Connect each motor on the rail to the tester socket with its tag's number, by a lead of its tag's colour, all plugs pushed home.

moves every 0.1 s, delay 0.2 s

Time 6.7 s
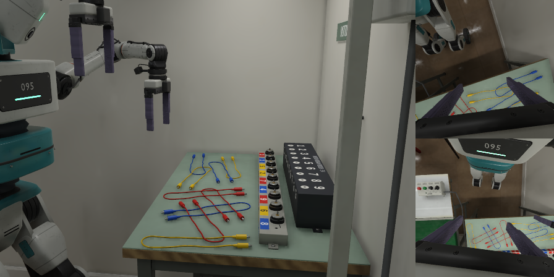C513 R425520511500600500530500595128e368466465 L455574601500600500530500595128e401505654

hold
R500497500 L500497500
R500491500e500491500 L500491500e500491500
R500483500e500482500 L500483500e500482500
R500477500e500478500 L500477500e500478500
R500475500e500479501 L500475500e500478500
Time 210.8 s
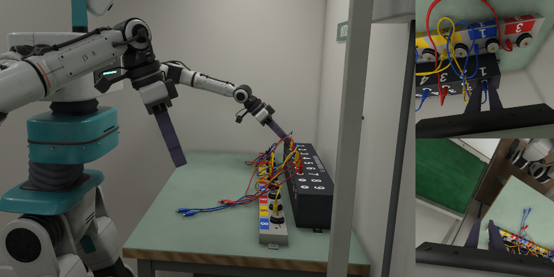C513 R488561442533594508477500597022e415523387 L582593621570571492511500599022e463527642

L494494500
L485487500500500501500
L473479498501500504500
L463474493502500508500e481483515
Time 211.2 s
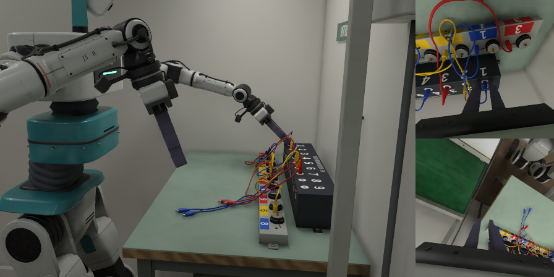C513 R488561442533594508477500597022e415523387 L580592621570571492511500599022e462526643

L457472485503501512500e486481511
L454475476503501515500e492484506
L454481468503501516500
L457486462503502516500
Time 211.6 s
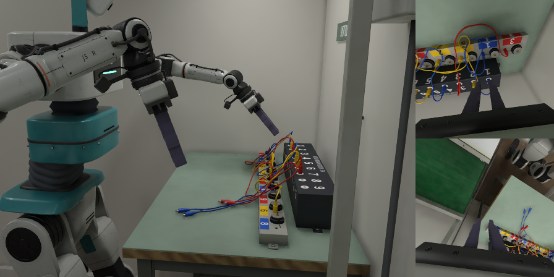C513 R488561442533594508477500597022e415523387 L563579617560580494512498599022e453518650

L459491456503502517500
L462496452503501517500
Re500499500 L466501449503501517500e532492476
L469506447503502517500e535494471
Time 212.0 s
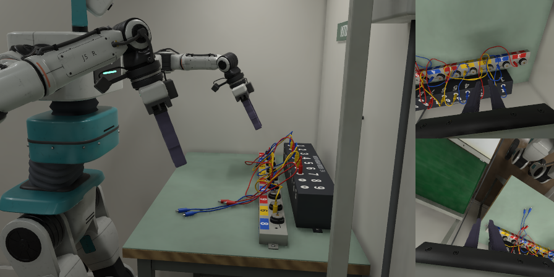C513 R488561442533594508477500597022e415523387 L546574602542591497514497599022e457515648

L472509447503502516500e536497465
L475512447503501516500e536499460
L478515447503501516500e534502456
L481518447502502515500e531506453
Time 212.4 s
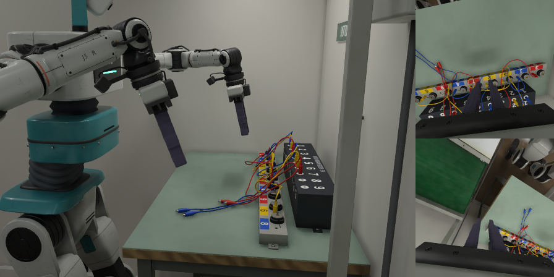C513 R488561442533594508477500597022e415523387 L531577576516599502517496598022e475513631

L483521448502502515500e527510450
L485525450502501515500e523514447
L488528452502501515500e518518444
L492530456501501514500e513520443
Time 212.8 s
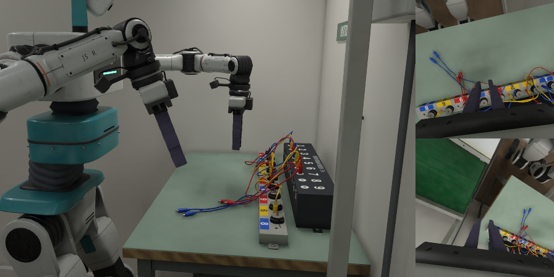C513 R488561442533594508477500597022e415523387 L523585553492600506520496598022e488517609

L497531462501501512500e506520446
L500530471501501510500e502519449
L503528479500501508500e499515454
L506525486500500506500e495514459
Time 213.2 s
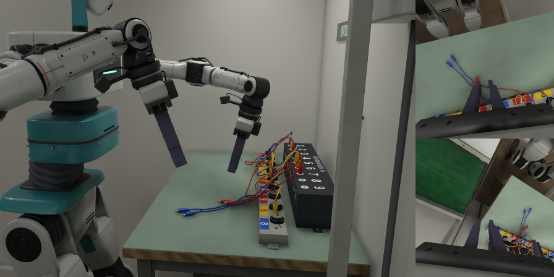C513 R488561442533594508477500597022e415523387 L520598534471595509522498597022e492526583

L506521492500500504500
L505515496501500503500
L505510499501500502500
L503506500
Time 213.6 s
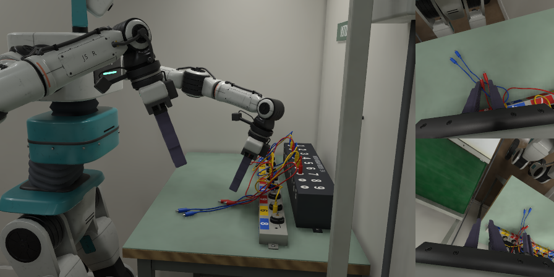C513 R488561442533594508477500597022e415523387 L522609529462592509523500597022e489531566

hold
hold
hold
hold
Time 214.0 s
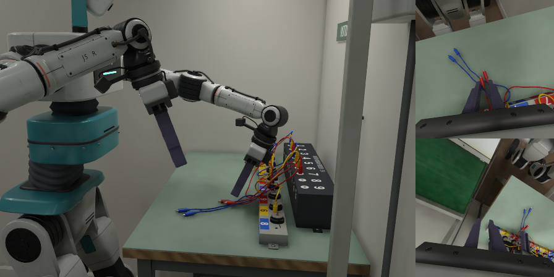C513 R488561442533594508477500597022e415523387 L522611529460591510523500597022e488532562

L496500501500498500495
L488501503500496500500
L480505506500493500500
L474509507499491500500
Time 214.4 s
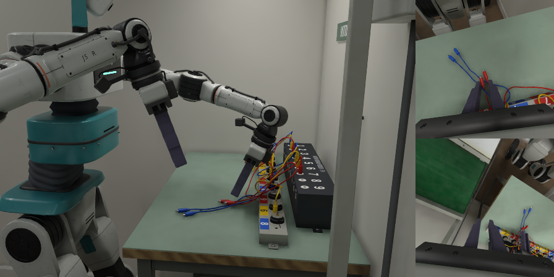C513 R488561442533594508477499597022e415523387 L521611529461591509521499598022e489533569

L475512506499491501500
L480515505500492501500
L489513502500494501500
L496509500499497501500
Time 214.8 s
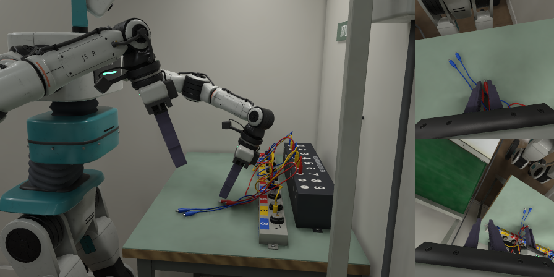C513 R488561442533594508477500597022e415523387 L512614532460592504510500599017e490536583

L501505500500498500500
L505502500500499500500
L508500499
L510500499
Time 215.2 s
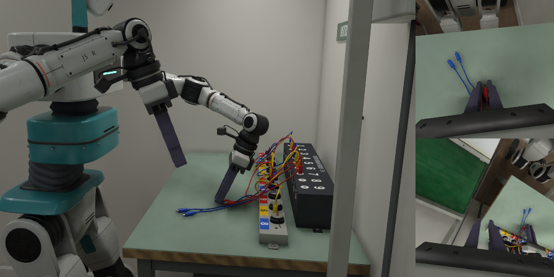C513 R488561442533594508477500597022e415523387 L510619532460591502504500600017e489538585

L511500499
L510500500
L508500500
L505500500
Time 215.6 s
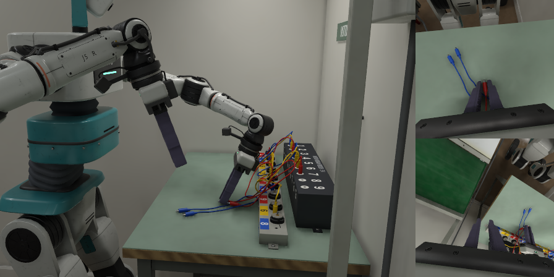C513 R488561442533594508477500597022e415523387 L514619532459591501504500600017e489538582

L502501499
L501502499
hold
hold
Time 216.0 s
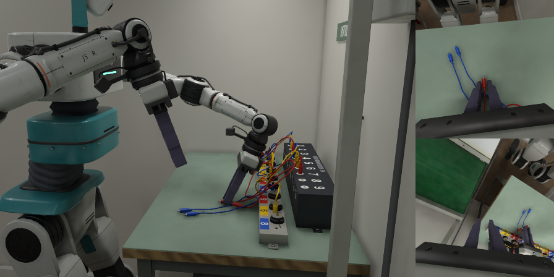C513 R488561442533594508477500597022e415523387 L516619532459591502504500600017e489538579

hold
L499501500
L498501500
hold
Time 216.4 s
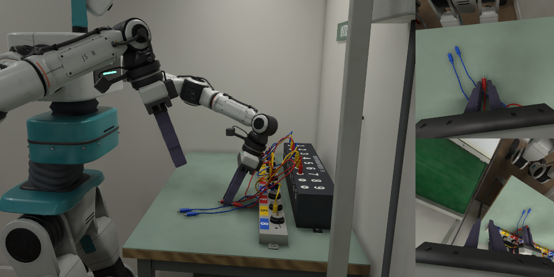C513 R488561442533594508477500597022e415523387 L516619532459591502504500600017e489538579

hold
hold
hold
L499501500500500500483
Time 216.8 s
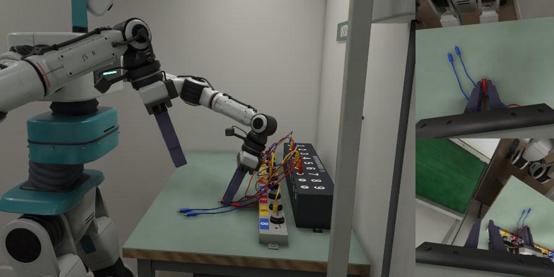C513 R488561442533594508477500597022e415523387 L516619532460591501504500600017e489538580

hold
hold
hold
hold
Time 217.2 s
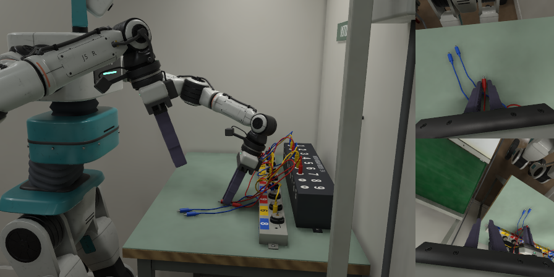C513 R488561442533594508477500597022e415523387 L516619532460592501504500600013e489538580

hold
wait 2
L501496499500500499500e501494503
L503491499500500496500e503490509
L507486498499501489500
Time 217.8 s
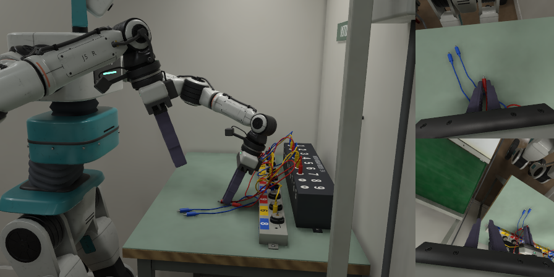C513 R488561442533594508477500597022e415523387 L515619532460592501504500600011e489538580

L510485495498501483500
L513484493497501478500
L516484492496501475500
L518484491496501474500
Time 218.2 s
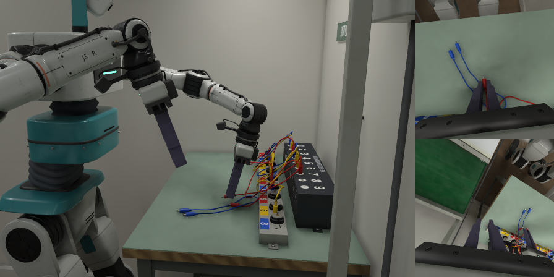C513 R488561442533594508477500597022e415523387 L520612530484599500505501600011e490531592

L519486490497501474500
L520487489497501474500e500489509
L521488489498501474500e501490503
L522490489498501474500
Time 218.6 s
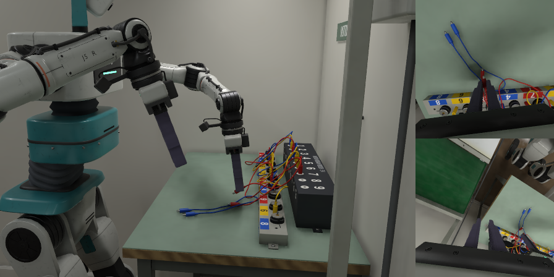C513 R488561442533594508477500597022e415523387 L528606525524597495508503600011e490526599

L523491489498501473500
L523493490498501473500
L523494490498500474500
L522496490498500476500
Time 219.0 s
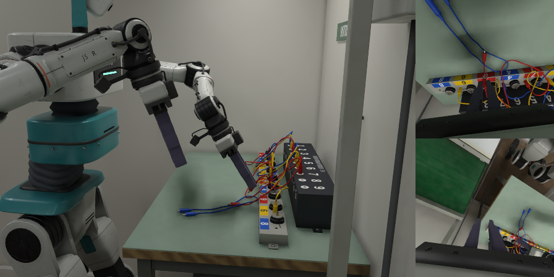C513 R488561442533594508477500597022e415523387 L538602521560579492510502599011e490527598

L520498492498501478500e499514487
L517501493499501481500e498514488
L514502495499500484500e497516489
L511504497499500488500
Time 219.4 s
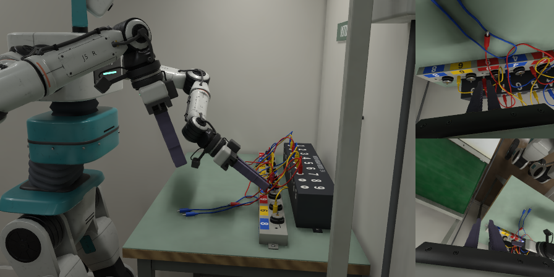C513 R488561442533594508477500597022e415523387 L546601518581558490511501599011e490532594

L508504498499500491500
L505503499500500493500
L502502499500500496500
L501501500500500498500
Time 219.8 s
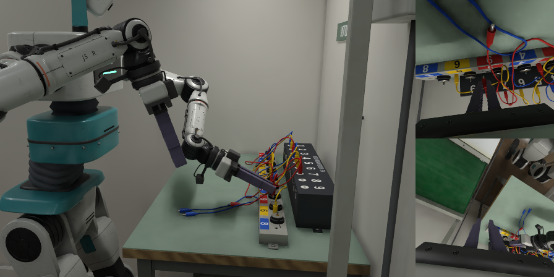C513 R488561442533594508477500597022e415523387 L550602516590543490511501599011e488538590

hold
L500500500
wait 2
L499503500500500499500
L499506500
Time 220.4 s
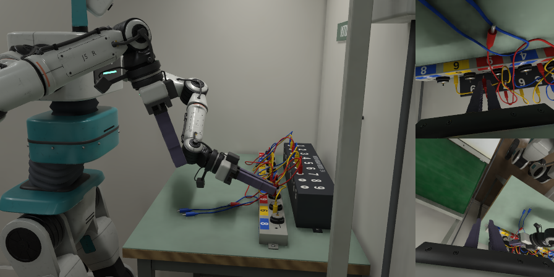C513 R488561442533594508477500597022e415523387 L551603516591540490511500599011e488540589

L499507500500500498500
L500508500
L499509501
L499509501
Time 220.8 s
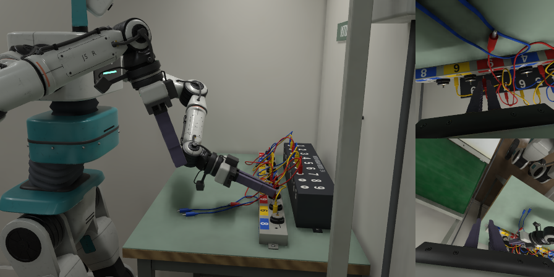C513 R488561442533594508477500597022e415523387 L550605516592538490511500599011e487543588

L498512501500500501500
L497516501500501503500e499503498
L496520501
L495521502501500504500
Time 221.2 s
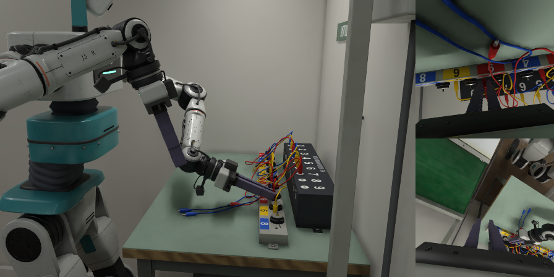C513 R488560442533594508477500597022e415523387 L550607516592537490511500599011e486545588

L495523502
L495522502
L496514501
L497507501501500506500
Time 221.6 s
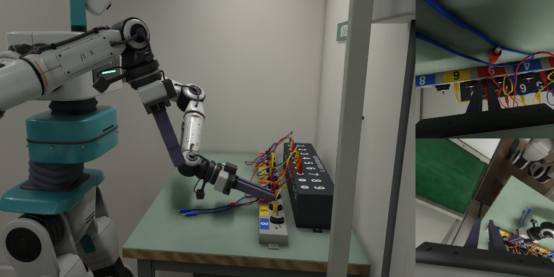C513 R487560442534594508477500597022e415522387 L551609516593534489511500599012e486546587

L498503500501500504500
L499501500
hold
hold
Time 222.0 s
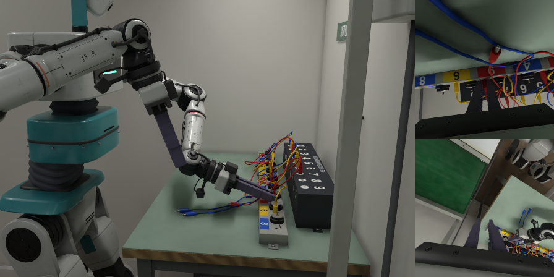C513 R488561442533594508477500597022e415523387 L551609516592537490511500599011e486545587

L498500500500500501511
hold
hold
hold
hold
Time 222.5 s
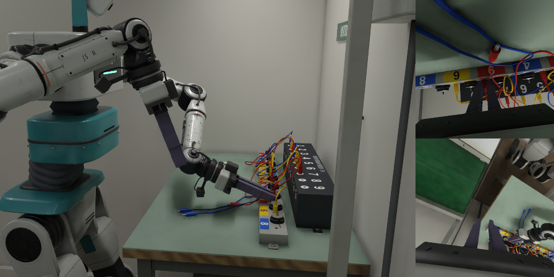C513 R488561442533594508477500597022e415523387 L551609516592538490511500599011e486545588

hold
L498498500
L492495501e502496502
L484492501499500504500e503492507
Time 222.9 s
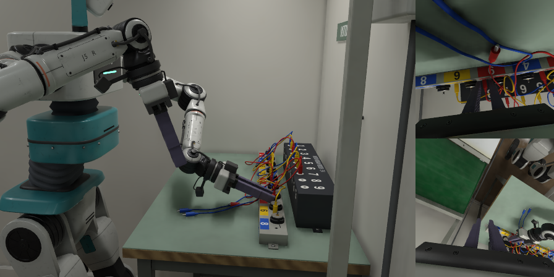C513 R488561442533594508477500597022e415523387 L550609516592539490511500599022e486545588

L477489501497501512500e504485515
L475488501496501519500e505478521
L475491500495500525500e504477522
L475493498495500528500e503477520
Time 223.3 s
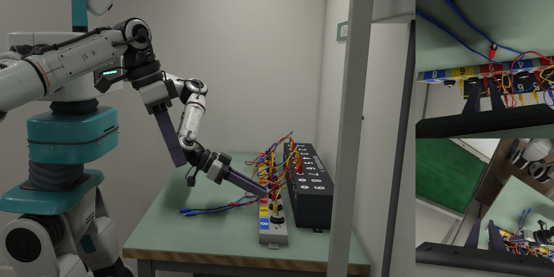C513 R488561442533594508477499597022e415523387 L542605516586549487512504599022e488541592

L474494497495500529500e503476514
L474495497495499529500
L474495497496498529500
L474497496498498530500
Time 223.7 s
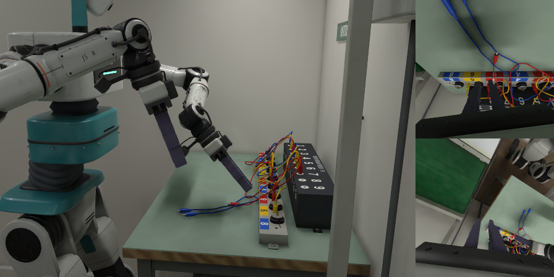C513 R488561442533594508477500597022e415523387 L529601516555582482506518598022e489529601

L473499496498498530500
L472501495499498530500
L473502495500497529500
L473503495501497529500
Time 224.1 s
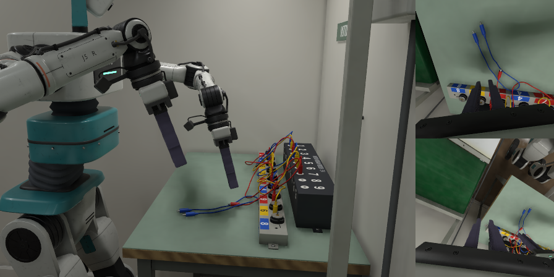C513 R488561442533594508477500597022e415523387 L518600514515597480494521598022e490527600

L473506495501497529500
L476509495502498527500
L480510496503498524500
L484511496503498521500
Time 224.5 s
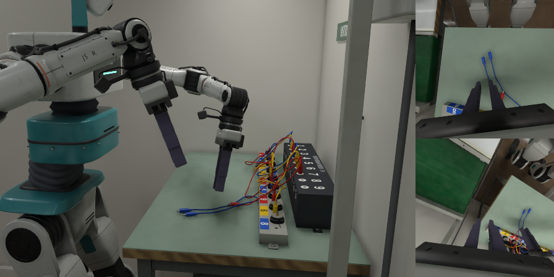C513 R488561442533594508477500597022e415523387 L506603511473595482482514597022e490532590

L488512497503498518500
L492511499503499515500
L495509499502500511500
L497507499502500508500
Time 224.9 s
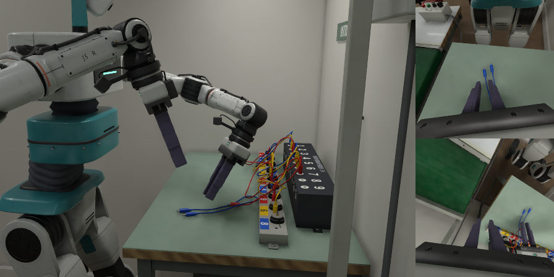C513 R488561442533594508477500597022e415523387 L501607510449585484478505597022e489537581

L499505500502499505500
hold
L500501501500500500500
hold
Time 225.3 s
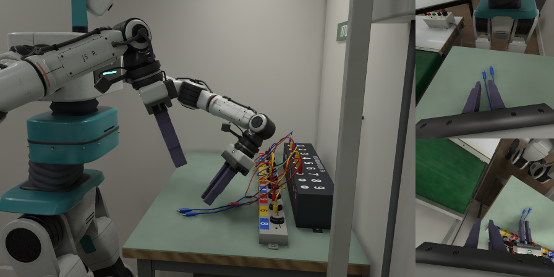C513 R488561442533594508477500597022e415523387 L500610510440579486477500597022e488540571

hold
hold
L495502498
L489504497
L483508496e500504510
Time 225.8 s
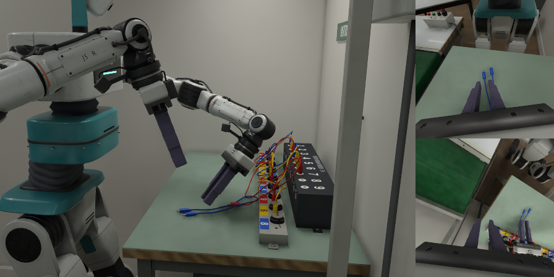C513 R488561442533594508477500597022e415523387 L499610510440579486477500597022e487540571

L479512496
L481514496
L487515497
L493512498
